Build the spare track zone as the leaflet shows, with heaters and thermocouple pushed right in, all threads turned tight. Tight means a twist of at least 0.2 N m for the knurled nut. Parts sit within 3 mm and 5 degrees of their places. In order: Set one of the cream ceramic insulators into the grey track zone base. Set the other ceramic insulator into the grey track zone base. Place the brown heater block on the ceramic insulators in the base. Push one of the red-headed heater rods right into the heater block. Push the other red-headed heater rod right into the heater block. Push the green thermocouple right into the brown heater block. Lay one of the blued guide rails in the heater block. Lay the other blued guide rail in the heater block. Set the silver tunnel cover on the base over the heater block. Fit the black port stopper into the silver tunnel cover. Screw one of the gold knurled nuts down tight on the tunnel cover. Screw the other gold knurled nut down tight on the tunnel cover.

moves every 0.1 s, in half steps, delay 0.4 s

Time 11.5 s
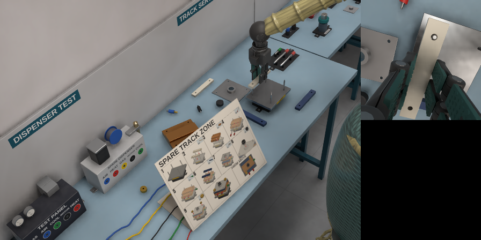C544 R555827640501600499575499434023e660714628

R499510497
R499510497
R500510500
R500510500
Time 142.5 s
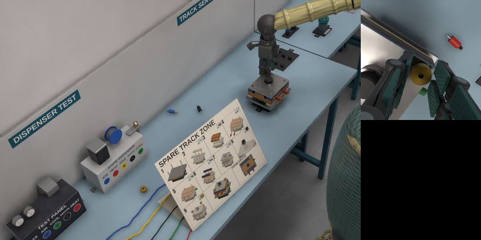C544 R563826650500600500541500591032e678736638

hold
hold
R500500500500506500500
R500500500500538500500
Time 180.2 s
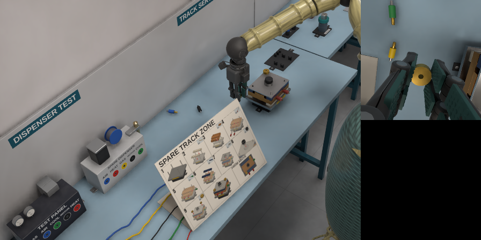C544 R531818605500600500575500566022e638734644

R595500521500468497500
R577510518500472497500
R543522511500480497500
R515528505501486498500
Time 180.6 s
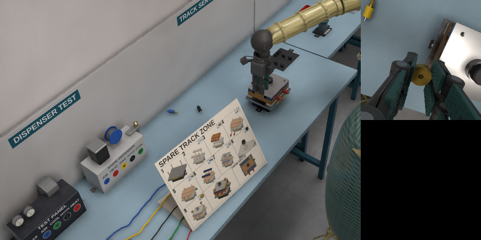C544 R554815610499600500557500582022e665740646

R500520500
hold
R500498497
hold
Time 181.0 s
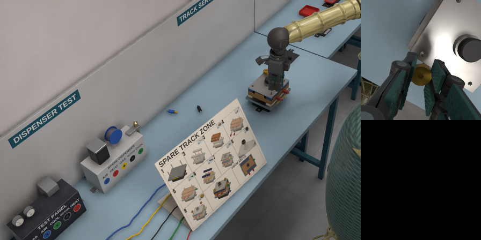C544 R568819613500600499541500591022e683748645

hold
hold
R498500499
hold
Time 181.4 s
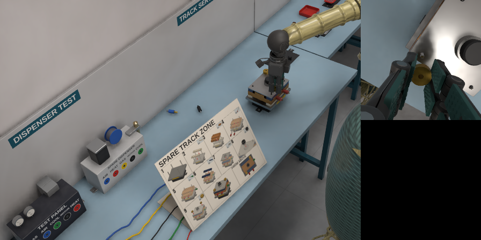C544 R568820613500600500539500592022e682748645

hold
R498498499
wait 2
R487502502e489504504
R478504505
R478506505498500499500
R485502503
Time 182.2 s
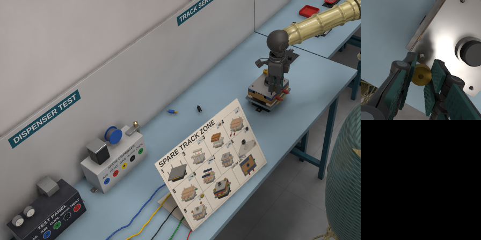C544 R568820613500600500540500592022e682748645

R493500499
hold
hold
R500500500
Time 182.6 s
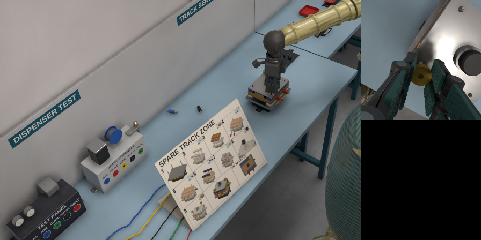C544 R564821614501600500540500592022e678748646

R500504500
R500508500
R500508497
R500508497
R498510499
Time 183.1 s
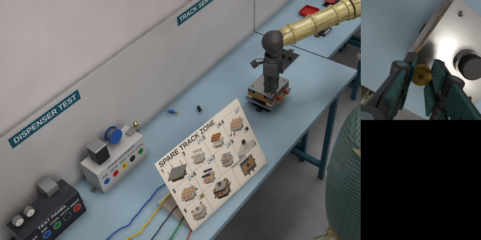C544 R563822615501600499540500592022e678748646

R500508500
R500508500
R498508499
hold
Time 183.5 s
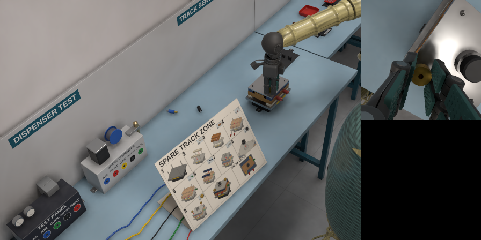C544 R563823615501600499540500592022e677748646

R498500499
hold
hold
hold
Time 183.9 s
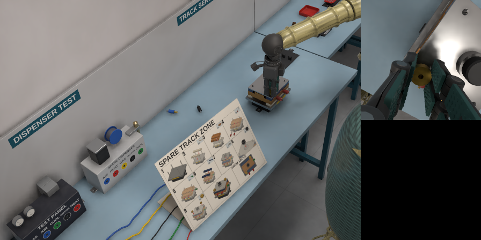C544 R564825614501600499540500592022e677748646

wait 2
R498500499500540500500
R498500499500582500500
R498500499500600500500e498496499
R498500499500600500500
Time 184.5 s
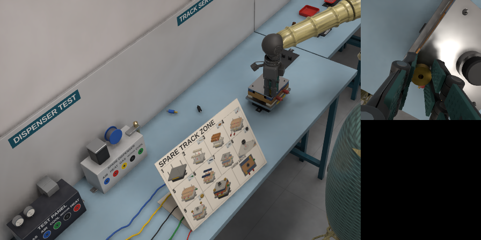C544 R563825614501600499540500592022e677748646

R498500499500600500500e500498500
R498500499500600500500
R498500499500602500500
R498500499501602498500e500496500
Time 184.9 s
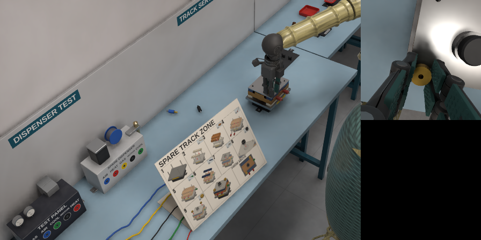C544 R563825614501600499572500570022e677747646

R498500499501600498500
R498500499500600500500
R498500499500600500500e498496499
R498500499501600498500
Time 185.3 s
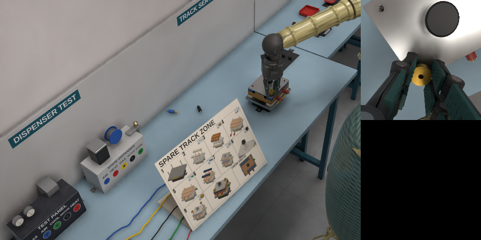C544 R563825614500600499600500492022e677746646

R498500499500600500500e498494499
R498500499500602500500
R498500499500604500500e498494499
R498500499500606500500e498498499
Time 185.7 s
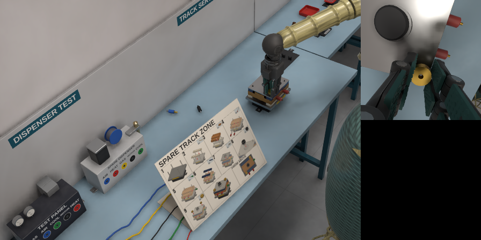C544 R563825614500600499568499427022e677745645

R498500499500606500500
R498500499500604500500e496496499
R498500499501604498500
R498500499500606500500e498494499
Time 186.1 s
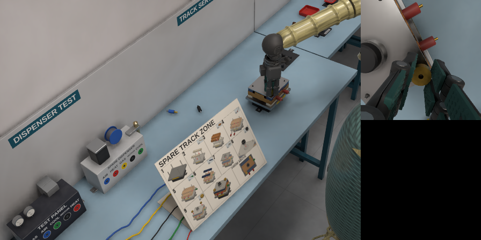C544 R563825614500600499498499400022e677743645

R498500499500606500500
R498500499501604498500e496494499
R498500499501604498500
R498500499500606500500e498494499
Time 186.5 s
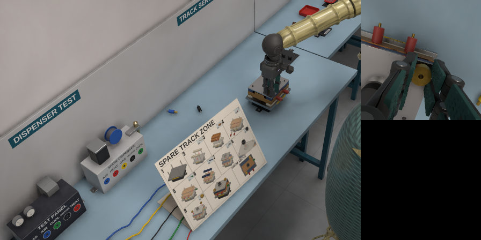C544 R563825614500600499428500431022e676742645

R498500499500606500500
R498500499500606500500e497492497
R498500499500606500500
R498500499500596500510e498494499
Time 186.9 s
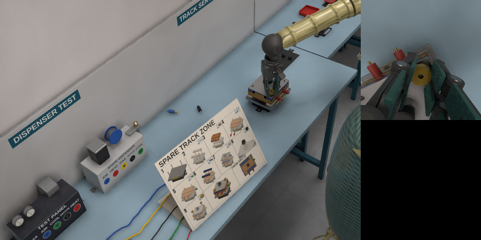C544 R563825614501600499400501502022e676741644

R498500499501558498500
hold
R500498500500502500500
R500498500500490500500
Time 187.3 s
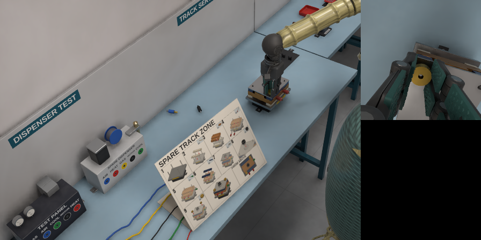C544 R563825614500600499431501573022e676739644

R498498499500454500500
R498500499500416500500e503512503
R498500499500400500500
R501500498500400500500
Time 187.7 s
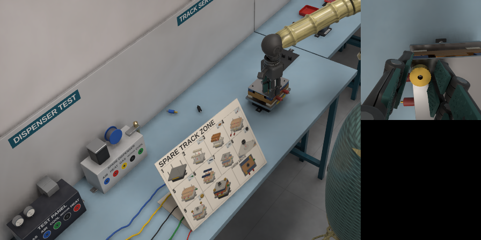C544 R563825615501600499452501588032e675738644

R501498498500398500500e503510503
R500500497500398500500
R500500500500398500500
R500500500500398500500e499510502
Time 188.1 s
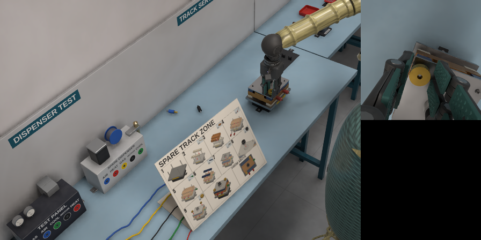C544 R563825615501600500415501552032e675739644

R498500499498398499500
R498500499498398499500e500510503
R498498499500398500500
R501500498500398500500
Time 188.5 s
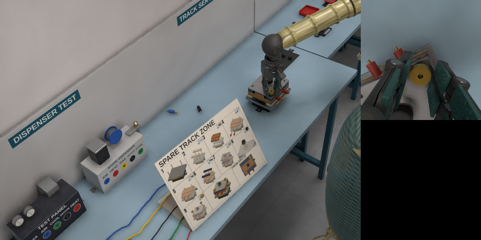C544 R563825615500600500402500479032e676741644

R501498498500398500500e503510503
R498500499500400500500
R498500499499400502500
R500500500500398500500e502508501
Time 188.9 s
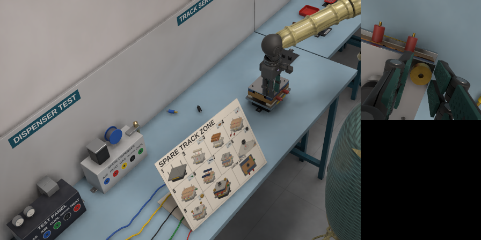C544 R563825615501600500444500417032e676743645

R501498498500398500500
R500500497500398500500
R498498499500400500500e503510503
R498498499500400500500
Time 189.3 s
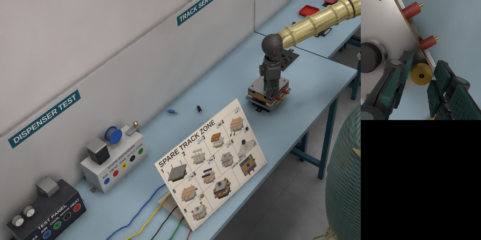C544 R563825615500600499516499401032e676744645

R500500500500398500500
R498500499500398500500
R500500497500398500500e502508501
R500500497500398500500
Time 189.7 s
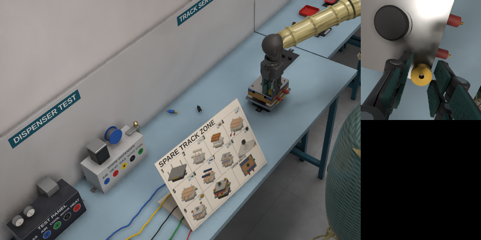C544 R563825615500600500580499440032e677746646

R500500500500396500500
R500498500500398500500e502506501
R498498499500398500500
R498500499500398500500e503508503
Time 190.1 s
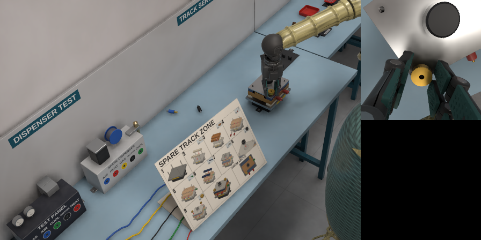C544 R563825614500600500599500511032e677746646

R500500500500400500500
R501500498498430499500
R500498497500470500500
hold
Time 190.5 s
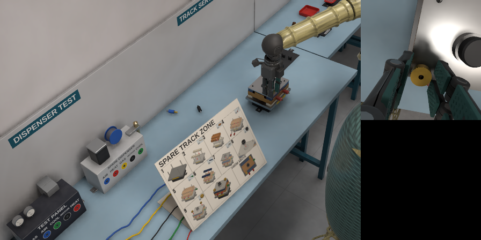C544 R563825615500600500564500577032e677748646

R500500500500500500500
R500500500
R500500500500500500486
hold
